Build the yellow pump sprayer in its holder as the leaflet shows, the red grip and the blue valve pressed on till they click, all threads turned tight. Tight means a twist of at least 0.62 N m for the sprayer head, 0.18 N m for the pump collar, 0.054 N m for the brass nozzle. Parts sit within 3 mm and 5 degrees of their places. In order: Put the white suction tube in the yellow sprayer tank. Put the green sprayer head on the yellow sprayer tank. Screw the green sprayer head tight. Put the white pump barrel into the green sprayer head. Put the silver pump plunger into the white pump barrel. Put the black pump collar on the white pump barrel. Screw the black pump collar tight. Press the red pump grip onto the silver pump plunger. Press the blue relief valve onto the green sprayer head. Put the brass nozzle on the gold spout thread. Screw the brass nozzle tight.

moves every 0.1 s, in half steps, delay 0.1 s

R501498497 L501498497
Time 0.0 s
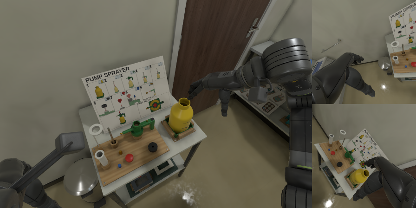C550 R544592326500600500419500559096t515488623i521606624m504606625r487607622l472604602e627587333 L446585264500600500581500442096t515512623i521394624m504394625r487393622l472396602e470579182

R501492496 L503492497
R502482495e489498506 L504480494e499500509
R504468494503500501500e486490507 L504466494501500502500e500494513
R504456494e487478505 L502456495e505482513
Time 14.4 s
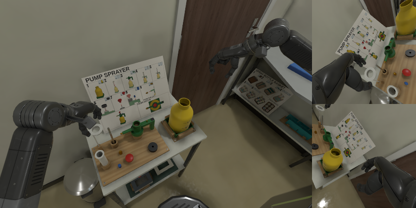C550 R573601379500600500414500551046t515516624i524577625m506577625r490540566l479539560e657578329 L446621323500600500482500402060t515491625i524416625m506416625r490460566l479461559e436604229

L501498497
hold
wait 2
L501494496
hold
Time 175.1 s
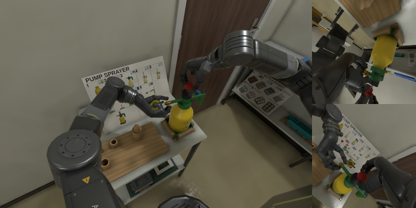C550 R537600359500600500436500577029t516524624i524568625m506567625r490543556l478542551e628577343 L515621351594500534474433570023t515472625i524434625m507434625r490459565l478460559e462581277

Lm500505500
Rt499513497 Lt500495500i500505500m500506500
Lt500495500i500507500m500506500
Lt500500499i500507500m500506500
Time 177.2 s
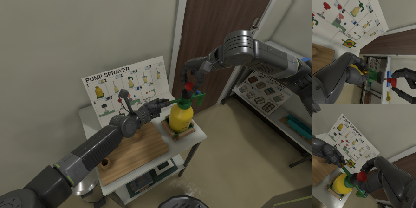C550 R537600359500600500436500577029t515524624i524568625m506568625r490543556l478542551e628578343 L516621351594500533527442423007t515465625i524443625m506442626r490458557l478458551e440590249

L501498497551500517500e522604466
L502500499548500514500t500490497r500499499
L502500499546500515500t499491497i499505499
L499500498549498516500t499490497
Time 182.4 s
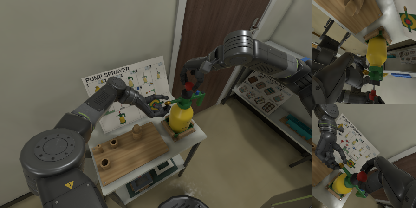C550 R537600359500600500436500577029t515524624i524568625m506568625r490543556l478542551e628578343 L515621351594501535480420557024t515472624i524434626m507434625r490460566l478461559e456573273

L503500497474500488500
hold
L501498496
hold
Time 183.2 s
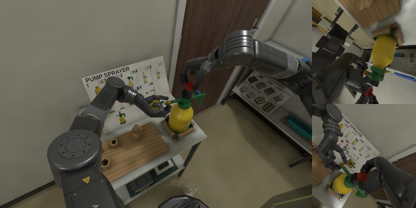C550 R537600359500600500436500577029t515524624i524568625m506568625r490543556l478542551e628578343 L515621351594500534474433570017t515470625i524439626m507437626r490460566l478461559e462581277

Lt500494500i500506500m500506500
Lt500494500i500505500m500505500
Lt500499500i499501500m500501500
Lt501495498i499502499m499502498r500500499
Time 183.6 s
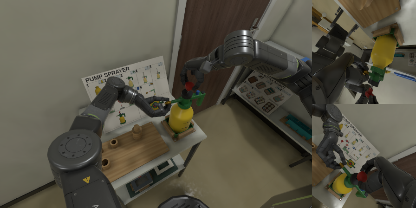C550 R537600359500600500436500577029t515524624i524568625m506568625r490543556l478542551e628578343 L516621351594500534474433570011t515467625i524442626m507441626r490460566l478461559e462581277

Lt501490496i499504498m499504497r500500497l501500497
Lt501488496i499506497m499505497
L499498496502500499500m500505498r500500497
L499498496517500506500t500493498i499504499r500500497l501499498e483504487
L499498496540500515500l501499498e461506470
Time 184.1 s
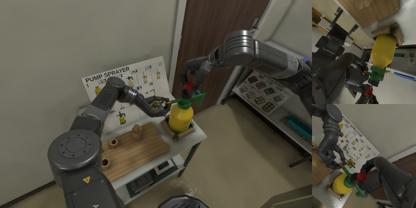C550 R537600359500600500436500577029t515524624i524568625m506568625r490543556l478542551e628578343 L516621351594500534475432569008t515465624i524443625m506442625r490460563l479461556e462581277

L501498496568500524500m500504499r500500497l500500498e440516447
L499498496593500532500t500491498l500500498
L499498496606500538500t501489497i499504498r500499497l500500498
L501496497608500539500t501488496i499505498m500505498l500499498
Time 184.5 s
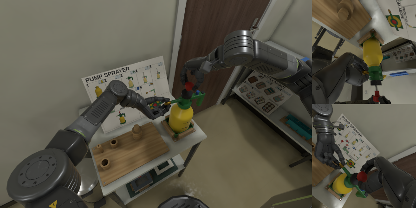C550 R537600359500600500436500577029t515524624i524568625m506568625r490543556l478542551e628577343 L516621351594500534494401514008t515466625i524444625m506442625r490460559l479460553e448583263

L501498497610500539500r500499498l500499498
L499500496610500539500r500499498
L499500496607500537500l500499499e477528455
L501498496607498537500
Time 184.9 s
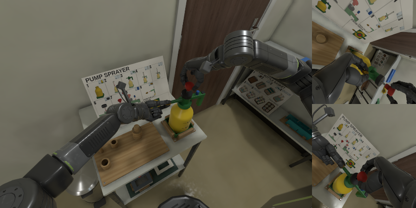C550 R537600359500600500436500577029t515524624i524568625m506568625r490543556l478542551e628577343 L516621351594500533521423440008t515465624i524444625m506442625r490458557l478459551e440588251

L501498496586498530500t500489497r499499499
L503498497563500522500e507572474
L502500499549500516500e524620461
Rt502513497i498492498 L499500498546500515500
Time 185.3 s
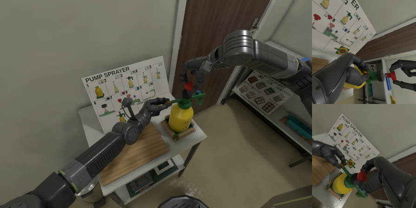C550 R537600359500600500436500577029t515524624i524568625m506568625r490543556l478542551e628577343 L516620351594500533531463412008t515465624i524444625m506442625r490458556l478458551e440595248

L501500497546500515500
L501500497549498516500
L502498499551498517500
L499500498556500518500
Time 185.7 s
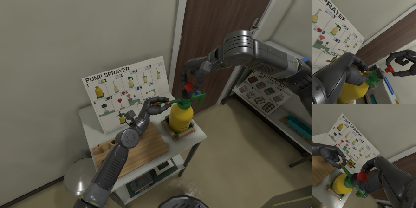C550 R537600358500600500436500577029t515524624i523568625m506568625r490543556l478542551e628578343 L516621351594501533533498406008t515465624i524444625m506442625r490458556l478458551e454626238

L499500498556500520500
L499500498565500521500
L499498498570500523500
L500498500578500527500e586508549
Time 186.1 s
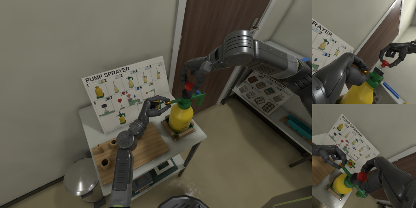C550 R537600359500600500436500577029t516524624i523568625m506568625r490543556l478542551e627578343 L516621351594501533530542414008t515465624i524443625m506442625r490458556l478458551e479643238

L500498500588500532500
L502498499597500533500t498490496r500499500e516458586
L502498499599502532500e476436592
L502496499593502534500e457416597
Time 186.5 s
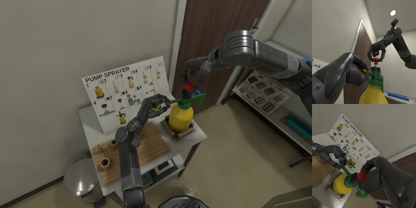C550 R537600359500600500436500577029t516524624i523568625m506568625r490543556l478542551e627578343 L516621351594500534513593465008t515464624i524442625m506441625r490457556l478458551e489638255

L500496500584500531500e465404596
Rt500513497 L500496500569500526500
L499496498547502517500
L499494498521502510500
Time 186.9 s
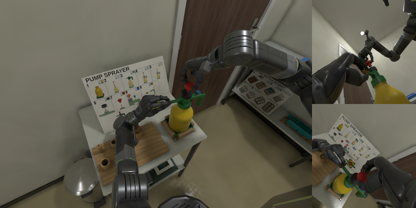C550 R537600359500600500436500577029t516524624i523568625m506568625r490543556l478542551e628578343 L516622351594499535496599514008t514464623i524442626m506441626r490457556l478458551e486620273

Lt500491498i498507498m500507497
hold
hold
Lt500493498i499505498m499505498e490494502
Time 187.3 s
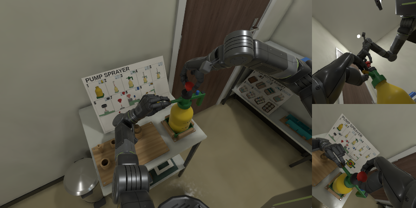C550 R537600359500600500436500577029t515524624i523568625m506568625r490543556l478542551e627578343 L516621351594500534494599516008t514465624i524443626m507442625r490457556l478458551e486619274

Lt500497499i500502499m500502499
L499496496498500501500t500500499i500499500m500499500
L499496498495500498500t500501500i500499500m500498500
L501498497480500492500t499502500i500498500m500498500
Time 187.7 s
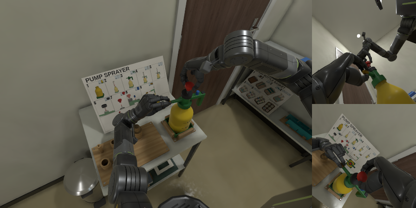C550 R537600359500600500436500577029t515524624i523568625m506568625r490543556l478542551e628578343 L516621351594500534494599514011t515466624i524441626m507440626r490457556l478458551e484619273

L502498495461500487500t500502500i500498500m500497500
L500498494441500479500t500505500i500493500m500494500r500501501l500501501e499582415
Rt499513497i499492498 L498496494426498474500i499493500r500500503l500500503
L497496497417494471500i499496500r500501504l500501503
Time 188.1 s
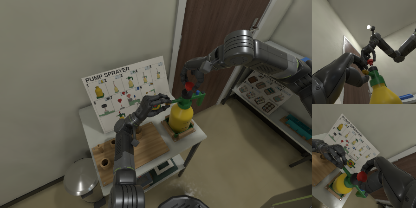C550 R537600359500600500436500577029t515524624i523568625m506568625r490543556l478542551e628578343 L516621351594501534505598483019t514470624i524436626m507436626r490458557l478459552e483630262

L498496494407490466500r500503504l501502505
L498496494400488464500r500502505l501502504e442528400
L501496496398488461500r500501505l500500503
L501494496408488463500r500499503l500500502e380444457
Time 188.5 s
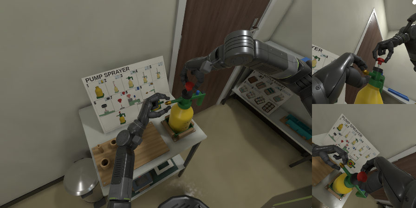C550 R537600358500600500436500577029t514524624i524568625m506568625r490543556l478542551e628578343 L516621351592503539531554422023t514472624i523434626m507434626r490460564l478461557e472640238

L501496496420490468500r500500502
L499498496430492470500l501500501
L499500498434494471500r500500501l501500501
Rt501513497 L499498498437496472500
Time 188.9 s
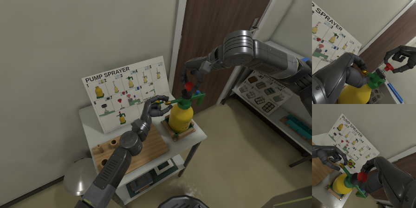C550 R537600359500600500436500577029t514524624i524568625m506568625r490543556l478542551e628577343 L517621351591503542542499409023t514472624i523434626m507434626r490460566l479461559e448618240

L499500498437498472500
L499500498437500472500
L497498499437502472500
L497498499434504471500
